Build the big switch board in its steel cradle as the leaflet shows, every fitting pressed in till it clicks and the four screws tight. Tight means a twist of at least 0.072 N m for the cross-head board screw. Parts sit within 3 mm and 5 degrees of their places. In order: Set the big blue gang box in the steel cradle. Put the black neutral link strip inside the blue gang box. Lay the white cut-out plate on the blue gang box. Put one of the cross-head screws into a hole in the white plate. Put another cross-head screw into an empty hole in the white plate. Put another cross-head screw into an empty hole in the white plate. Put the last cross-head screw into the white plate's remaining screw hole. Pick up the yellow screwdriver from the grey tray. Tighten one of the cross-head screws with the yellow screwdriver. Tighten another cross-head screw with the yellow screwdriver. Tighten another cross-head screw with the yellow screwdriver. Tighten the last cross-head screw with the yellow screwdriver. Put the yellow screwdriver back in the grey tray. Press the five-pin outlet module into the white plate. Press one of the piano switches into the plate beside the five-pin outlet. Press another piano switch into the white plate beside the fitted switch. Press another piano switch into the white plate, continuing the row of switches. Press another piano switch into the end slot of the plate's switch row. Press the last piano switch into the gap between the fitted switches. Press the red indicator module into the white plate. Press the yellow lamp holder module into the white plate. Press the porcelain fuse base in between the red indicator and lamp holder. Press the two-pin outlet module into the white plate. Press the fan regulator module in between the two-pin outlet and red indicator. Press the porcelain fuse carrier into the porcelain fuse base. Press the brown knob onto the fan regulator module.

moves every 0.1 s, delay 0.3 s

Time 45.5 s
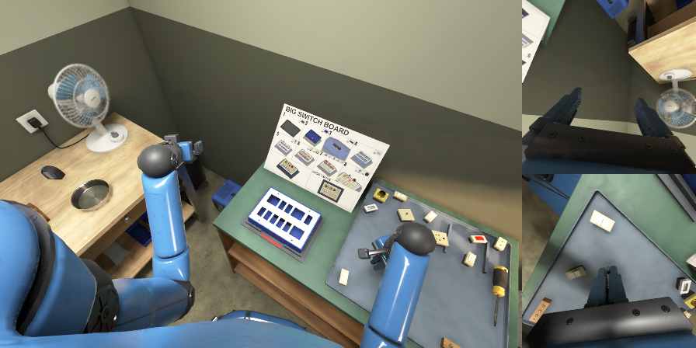C554 R589687303503600503470498595008e557653232 L441634378493562578400500492094e450651273

R440500524500478501500
R440500524500480502500
R440501523499482502500
R444502522498484501500
R451505519498487500500
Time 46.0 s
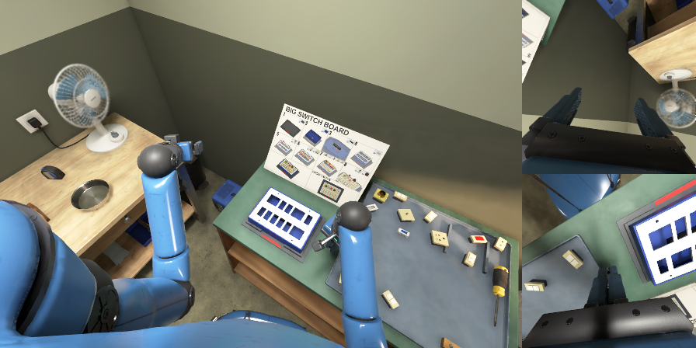C554 R556687317501600503433498574008e557653238 L441634378493562578400500492094e450651273

R466511513499491500500
R481516507
R492514502500498501500
R498509500
R500505500
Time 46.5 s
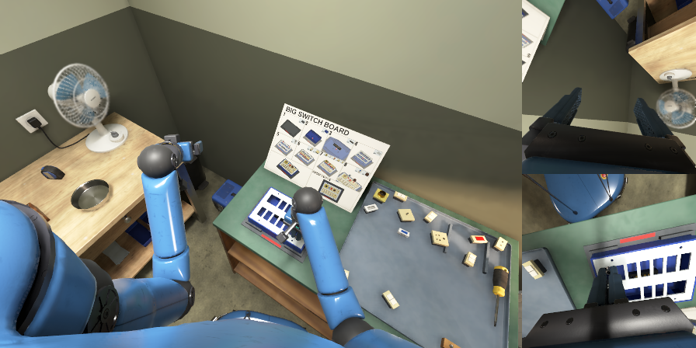C554 R532690327501600500418500557008e552651251 L442634378493562578400500492094e451651273

R500503500
R500501500
hold
hold
hold
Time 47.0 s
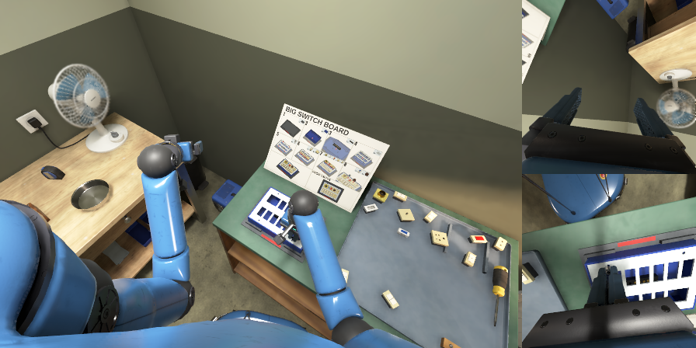C554 R530694327500600500417500556008e552651251 L441634378493562578400500492094e450651273

hold
R500501500
R500502500
R500504500
R500505500
R500505500
R500505499
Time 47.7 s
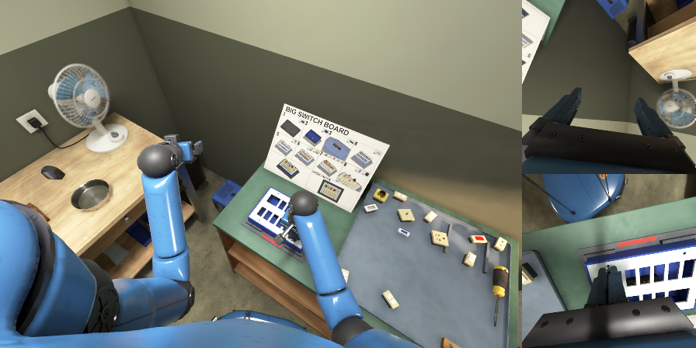C554 R530695327500600500417500556008e552651251 L441634378493562578400500492094e450651273

R500504499
R500501500
hold
hold
hold
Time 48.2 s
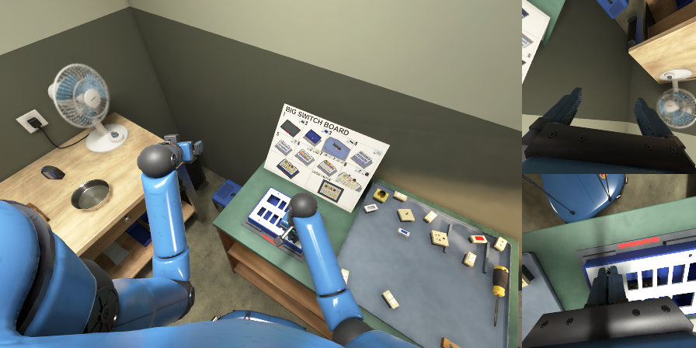C554 R530698327500600500417500556008e552651251 L441634378493562578400500492094e450651273

hold
R500504500
R500508500
R500506500
R500504500
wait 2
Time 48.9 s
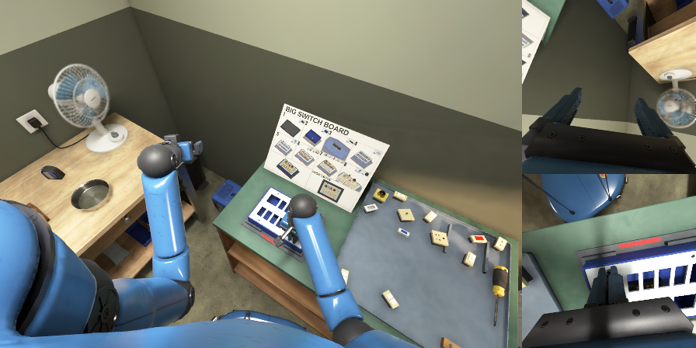C553 R530699327500600500417500556008e552651251 L441634378493562578400500492094e450651274

R500502500
R500500500500500500512
hold
hold
hold
hold
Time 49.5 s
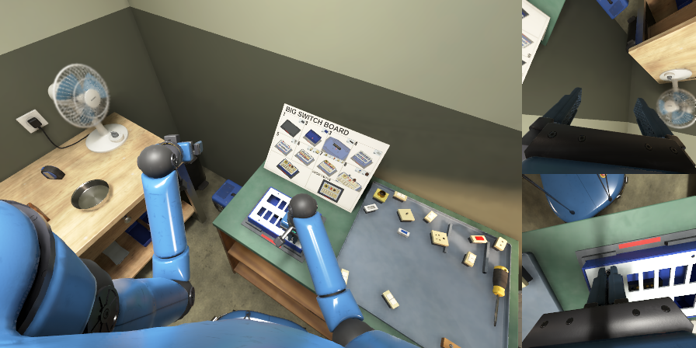C554 R531699327500600500417500556008e552651251 L441634378493562578400500492094e450651273

hold
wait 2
R501489499
R505478498500501500504
R523476491500506500500
R542480483500511500500
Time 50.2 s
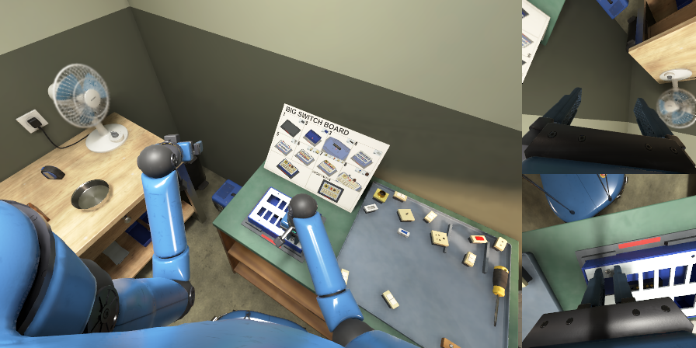C554 R531698327500600500417500556020e552651251 L441634378493562578400500492094e450651273

R554489478500514500500
R559497476500516500500
R560500475500517500500
R560501476500519499500
R559501476499520499500
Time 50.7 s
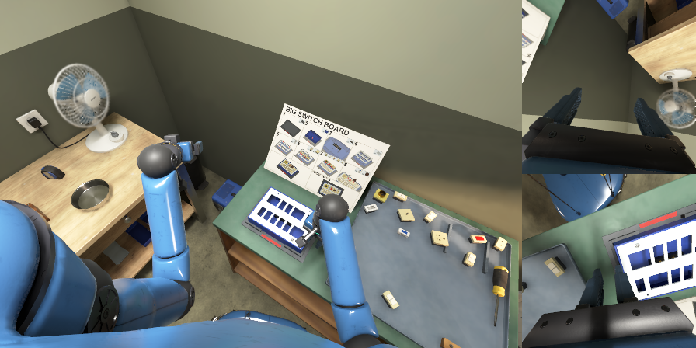C554 R550689320499600501428499569024e556652244 L441634378493562578400500492094e450651273

R559500475499521499500
R559500472500522499500
R558501470500522499500
R556501466499522499500
R553500464499523499500
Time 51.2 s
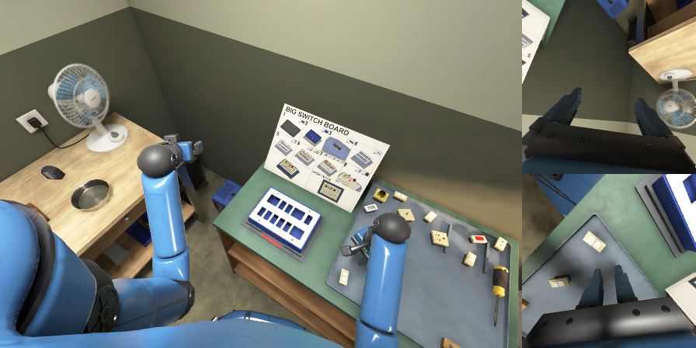C554 R582688306499600501458498591024e558653234 L442634378493562578400500492094e451651273

R551500461499523499500
R549500458499522499500
R547501455499522499500
R545501452499522499500
R543500451499520499500
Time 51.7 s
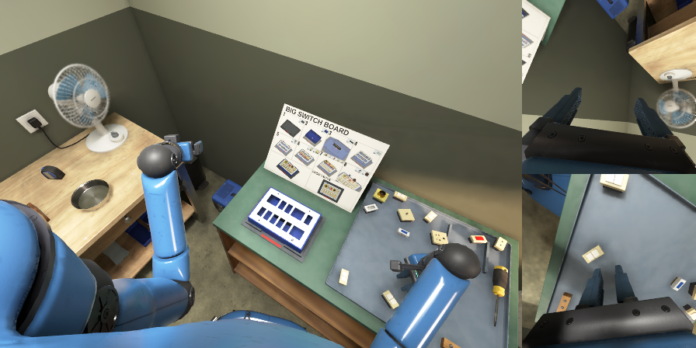C554 R612689287499600501500499600024e557653232 L441634378493562578400500492094e450651273

R542500451499519499500
R542500451499518499500
R542501451499517500500
R538506455498515500500
R532512462498512500500
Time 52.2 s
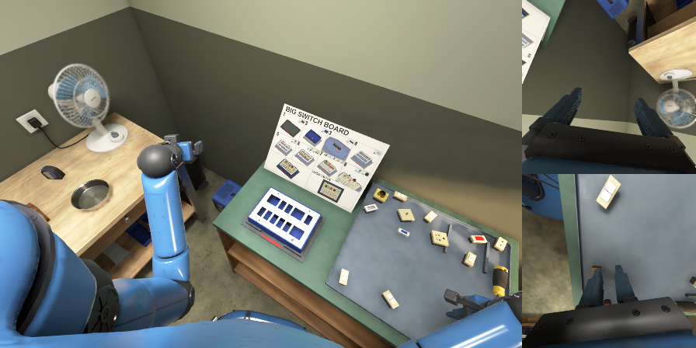C554 R636689261500600501538499593024e562653234 L441634378493562578400500492094e450651273

R520518476499507500500
R509521490
R503516497
R500509499
R500505500500500499500
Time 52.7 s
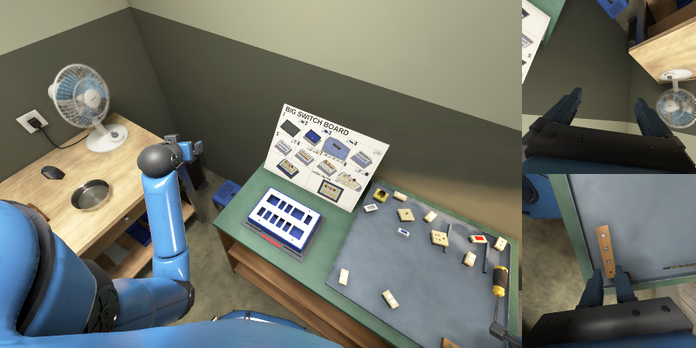C553 R651695242499600500556500583024e574652234 L441634378493562578400500492094e450651274

R500502500
R500501500
hold
hold
hold
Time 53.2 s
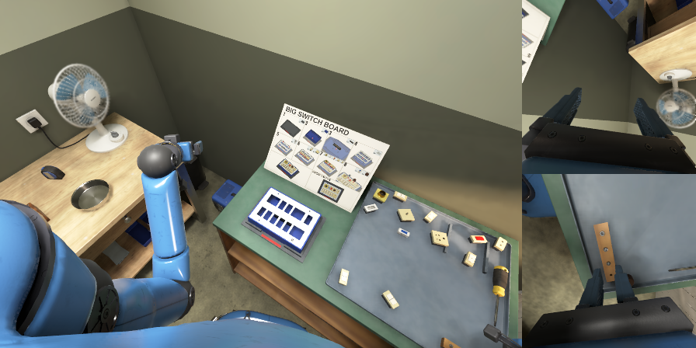C554 R652699241500600500556500583024e573652234 L441634378493562578400500492094e450651273

hold
R500506500
R500513500
R500516500
R500516500
R499513500
R499508500
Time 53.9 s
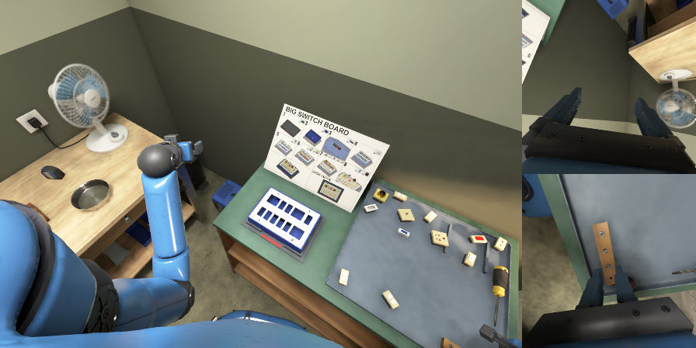C554 R652703241500600500556500583024e573652234 L441634378493562578400500492094e450651273

hold
R500500499
R500500499500500500476
R500500500
hold
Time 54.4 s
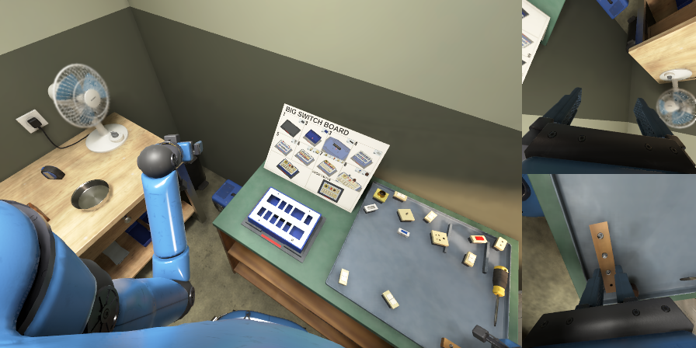C554 R652708241500600500556500583024e572652234 L441634378493562578400500492094e450651273

hold
hold
hold
hold
hold
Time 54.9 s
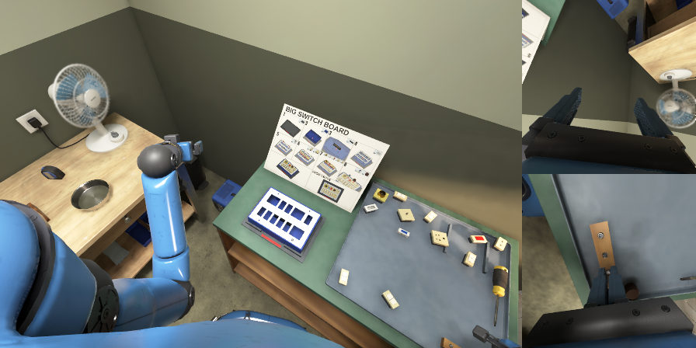C554 R652708241500600500556500583008e572652234 L442634378493562578400500492094e450651273

R500488500
R499474501
R496459507500497499500
R489451516500494498500
R477464532500490499500
R466483546500486500500
R461494553501483500500
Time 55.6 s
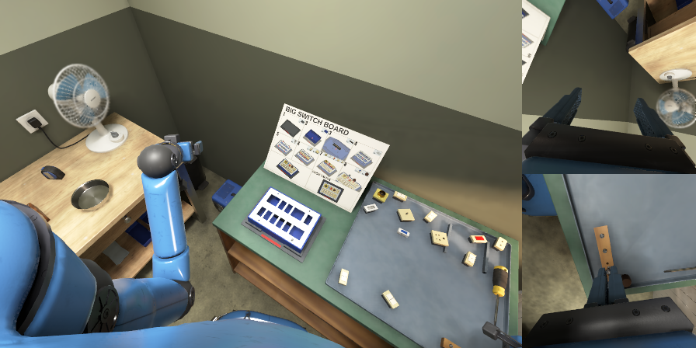C553 R651694244502600500553499585008e572652234 L441634378493562578400500492094e450651273

R460499554501482500500
R459501553501481500500
R458501553501479501500
R457500552501478501500
R457500551501478501500
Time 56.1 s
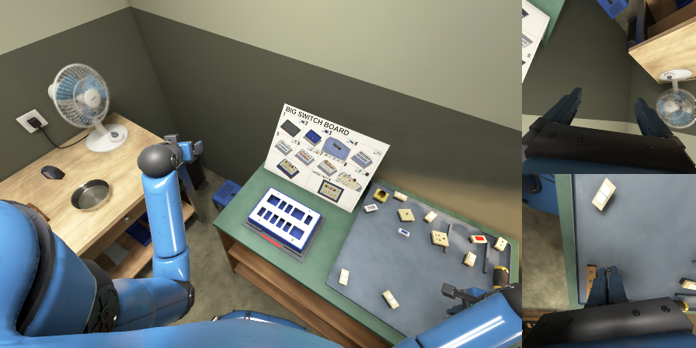C554 R632686270504600501527498596008e563653235 L442634378493562578400500492094e451651273

R455501551501477501500
R454501550501477501500
R453500548500477501500
R453500548500477501500
R452500548500478501500
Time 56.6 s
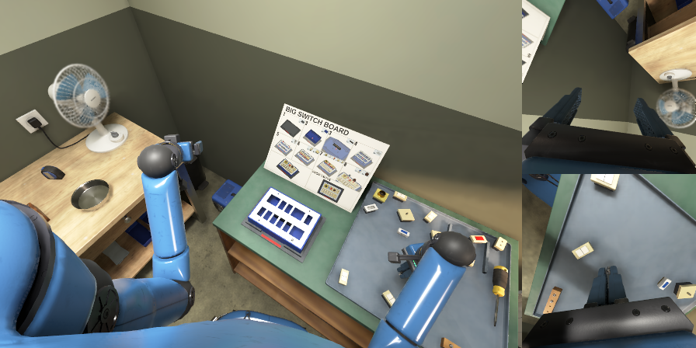C554 R608687298502600502485498599008e560653236 L441634378493562578400500492094e450651273

R452500547500478501500
R452500547499478501500
R452500547498480501500
R452500547499481501500
R452500547500482501500
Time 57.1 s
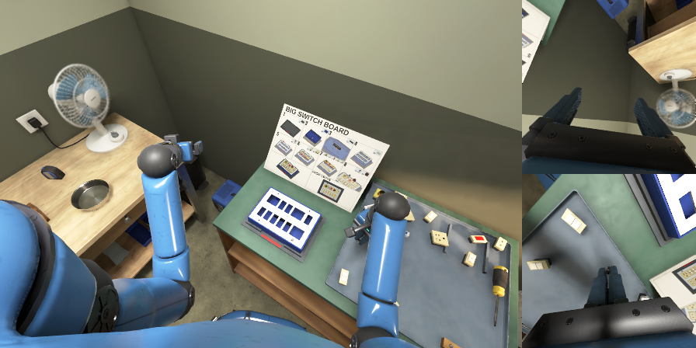C554 R582687324501600501445499584008e562652247 L441634378493562578400500492094e450651273

R454501545501484501500
R459504541501487501500
R471510529501491500500
R483515517501495500500
R492514508
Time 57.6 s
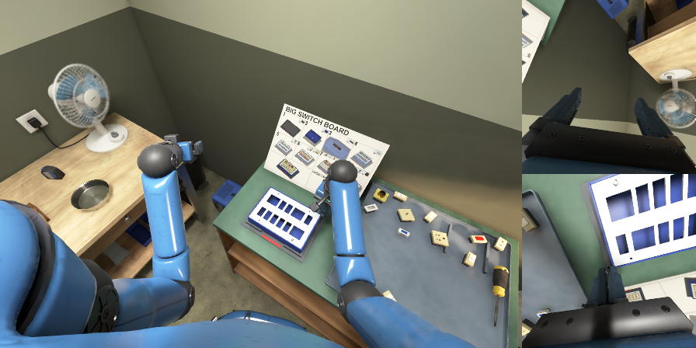C554 R556687349500600500421500561008e558645269 L442634378493562578400500492094e450651273

R498509502
R500505500
R500503500
hold
hold
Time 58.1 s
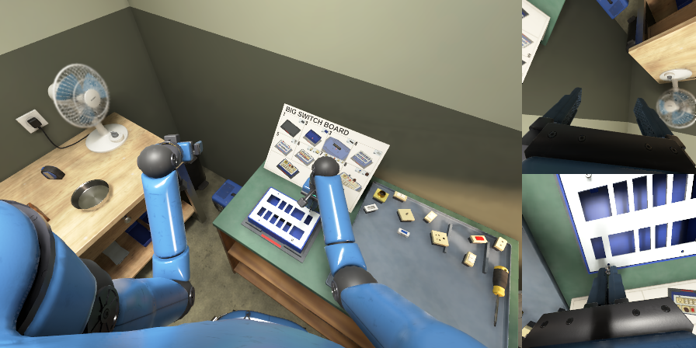C554 R550693356500600500417500556008e555642276 L441634378493562578400500492094e450651273

hold
R500500499
hold
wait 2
R500501500
R500503499
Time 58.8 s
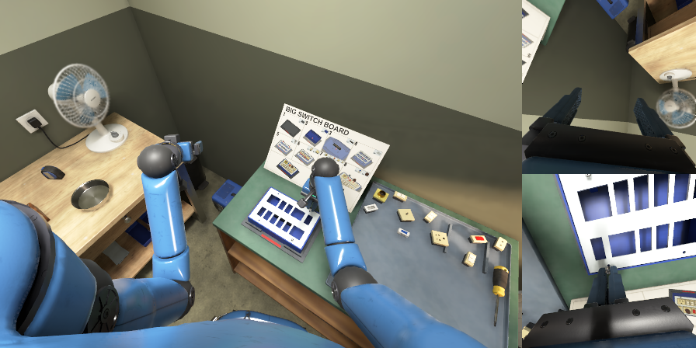C554 R550694356500600501417500556008e555642276 L441634378493562578400500492094e450651273

R500504499
R500504499
R500505500
R500506500
hold
hold
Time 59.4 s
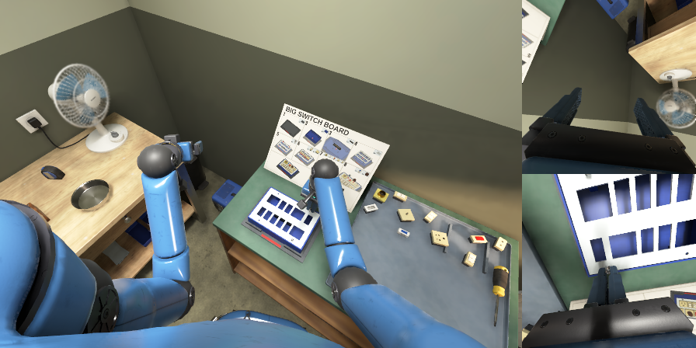C554 R550696355500600500417500556008e555642275 L441634378493562578400500492094e450651273

hold
R500504499
R500508500
R500507500
hold
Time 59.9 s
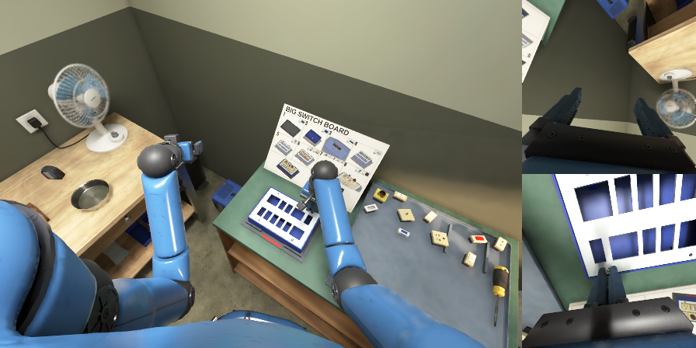C554 R550697355500600501417500556008e555642275 L441634378493562578400500492094e450651273

hold
hold
R500502500
R500500500500500500512
hold
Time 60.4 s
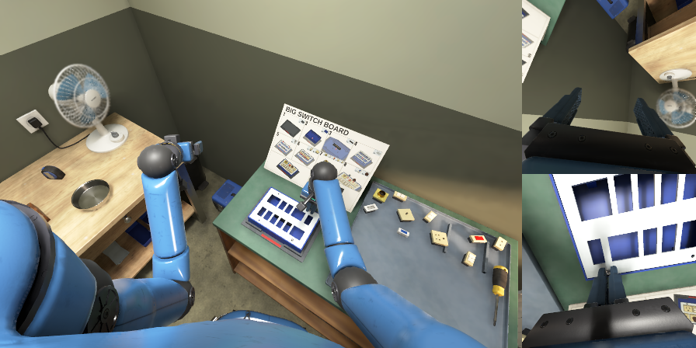C553 R550699356500600501417500556008e555642276 L442634378493562578400500492094e451651274

hold
hold
hold
hold
hold
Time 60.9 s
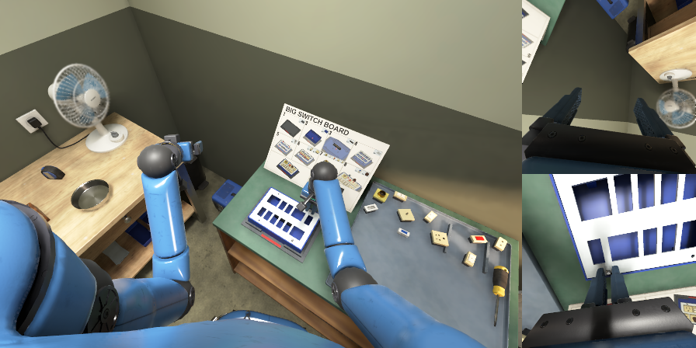C554 R550699355500600500417500556020e555642275 L441634378493562578400500492094e450651273

hold
R501488499500500500504
R504476495500501500500
R519476480500506500500
R536482465499511500500
R545490456499515501500
R548497453500518500500
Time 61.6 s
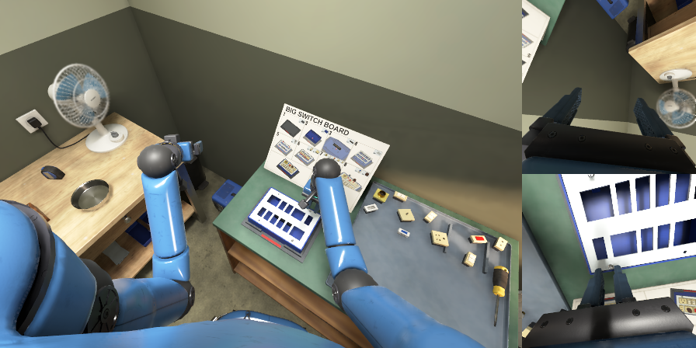C554 R552692354500600501418500558024e555643275 L442634378493562578400500492094e451651273

R548501452499520500500
R548501452499521500500
R548501453499522499500
R547501453499524499500
R547501452500524500500
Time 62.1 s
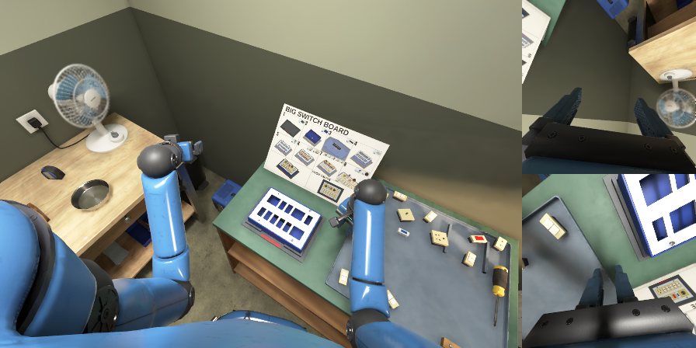C553 R576688330499600501441499581024e561650256 L441634378493562578400500492094e450651274

R548501452500524500500
R548500451499525499500
R546500450499525499500
R545501449499524499500
R544501448499524499500
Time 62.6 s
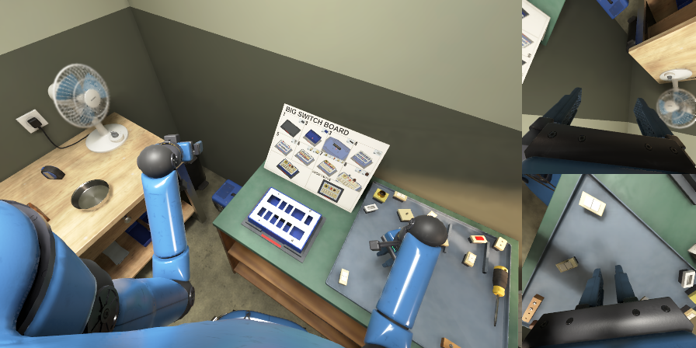C553 R602689303499600501482499598024e561653239 L441634378493562578400500492094e450651273

R542500447499523499500
R541500446499522499500
R539501445499521500500
R538502444499519500500
R535505447499516500500
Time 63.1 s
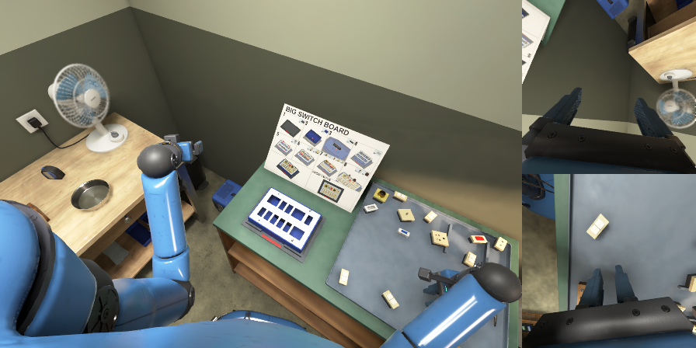C554 R626688275500600501526499597024e561653235 L441634378493562578400500492094e450651273

R530509453498513500500
R520516468498509499500
R510522484499505499500
R503519494
R501511499
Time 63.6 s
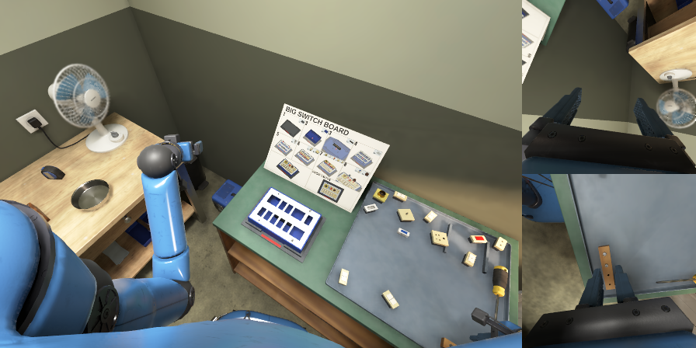C553 R644692248499600501554500584024e568652234 L441634378493562578400500492094e450651273

R500505500
R500503500
hold
hold
hold
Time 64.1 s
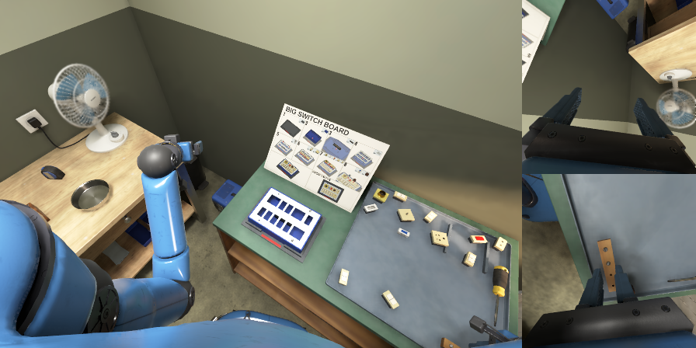C554 R646699246500600500556500583024e568652234 L442634378493562578400500492094e450651273

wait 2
R500506500
R500512500
R500516499
R500516499
R500512500
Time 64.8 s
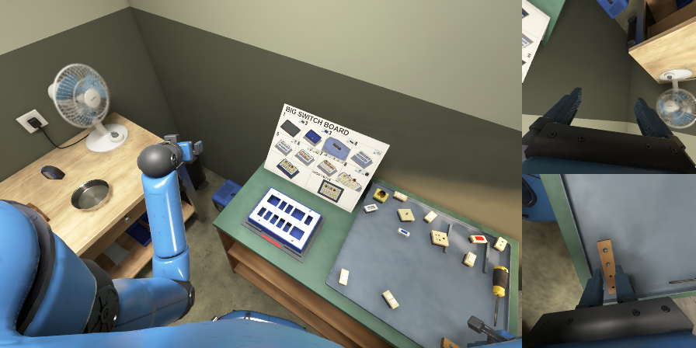C554 R646701246500600500556500583024e568652234 L441634378493562578400500492094e450651273

R500507500
R499503500
hold
R500500500500500500476
hold
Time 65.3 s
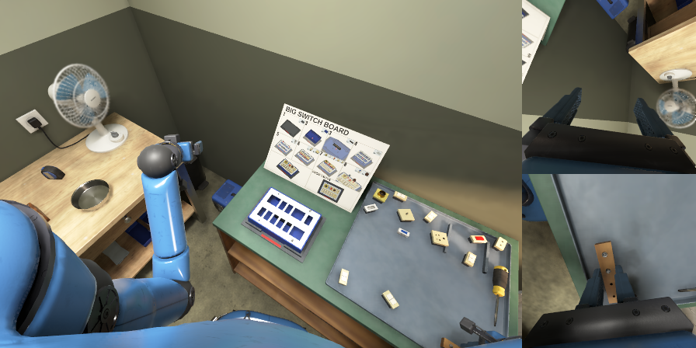C554 R646707246500600500556500583024e567653234 L441634378493562578400500492094e450651273

hold
hold
hold
hold
hold
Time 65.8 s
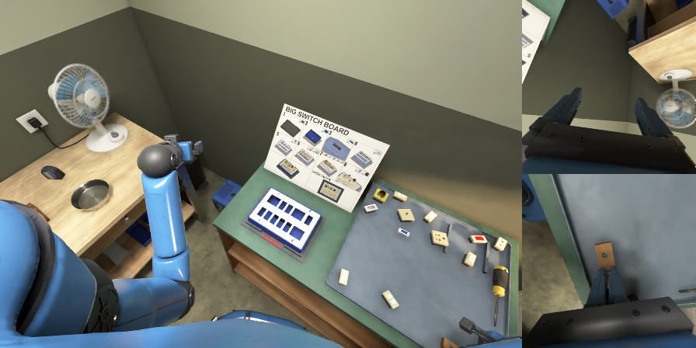C554 R646708246500600500556500583008e567653234 L441634378493562578400500492094e450651273

hold
R500488500
R499474501
R496459507500497499500
R490451516501495498500
R478464533501492498500
R468484548500488499500
R464495554500486500500
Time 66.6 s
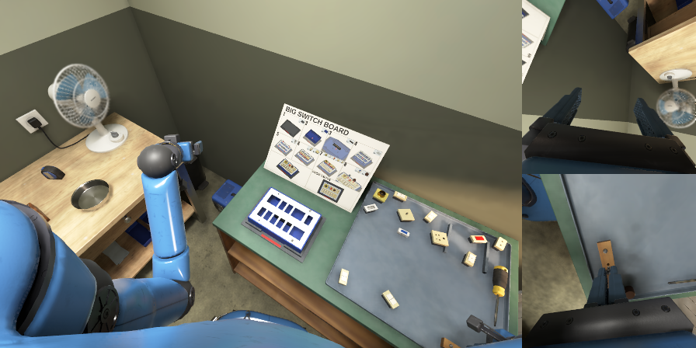C554 R645697247501600500555499584008e567653234 L441634378493562578400500492094e450651273

R462499555501485501500
R461501554501484501500
R459501552501484501500
R457500551501483501500
R456500550501482501500
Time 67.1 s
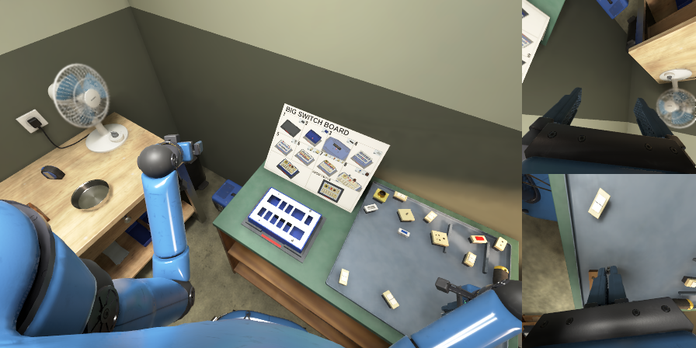C554 R629686271504600501535498594008e561653234 L442634378493562578400500492094e451651273

R454501549501481501500
R452501547501481501500
R451501546500480501500
R451500545500480501500
R450500544500481502500
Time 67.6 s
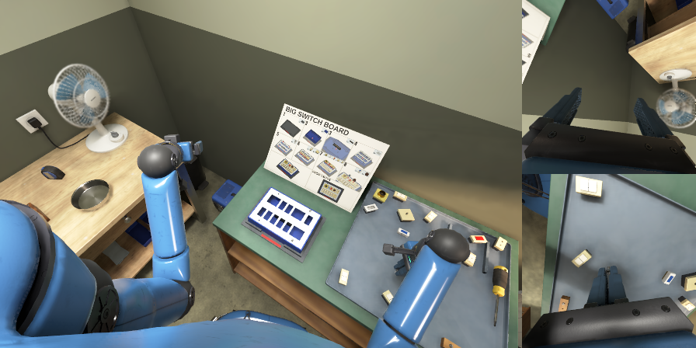C553 R605686299503600502503498600008e560653236 L441634378493562578400500492094e450651273

R450500544499481502500
R450500544499481501500
R449500544499481501500
R449500544499481501500
R450500544500482501500
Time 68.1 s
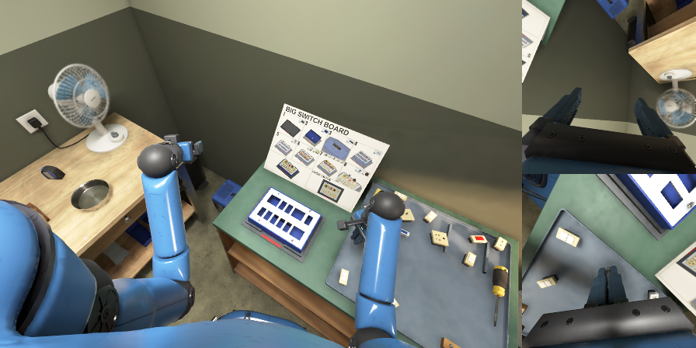C553 R578686324501600501466499594008e561652249 L441634378493562578400500492094e450651273

R450500544501483501500
R450500544501483500500
R450500544500484500500
R450500544500486501500
R452502542501488501500
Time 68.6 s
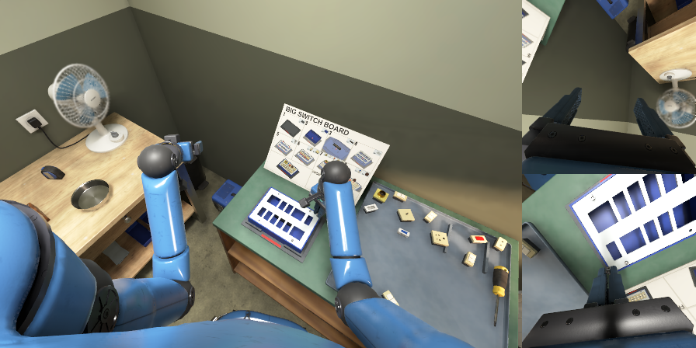C554 R551687348500600500437500577008e555645270 L441634378493562578400500492094e450651273

R457504537501489501500
R470510526501493500500
R483515515501496500500
R493514506
R498510501
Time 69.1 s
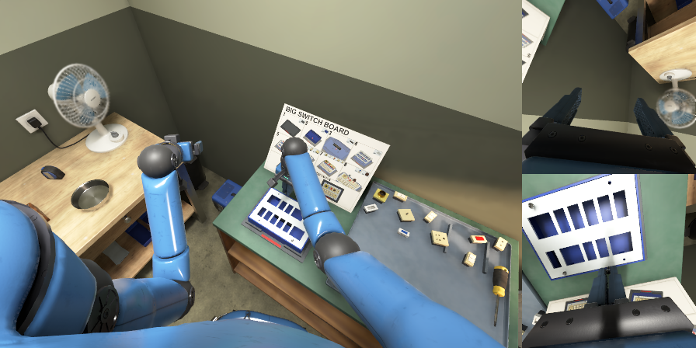C554 R525688371500600499419501559008e543628293 L442634378493562578400500492094e451651273

R500506500
R500503500
hold
hold
hold
